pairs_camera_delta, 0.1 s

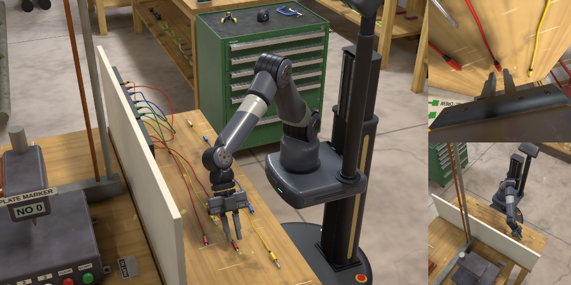R 55 264 1492, 21 98 -3, 95 -19 24, 18. Base. Camera 1051, -3 -85 -53

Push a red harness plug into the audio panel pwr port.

position x=+0 y=+14 z=+10 rotation rx=+0.1 ry=-0.3 rz=-0.2 | base forward=+0 left=+0 turn_left=+0.0
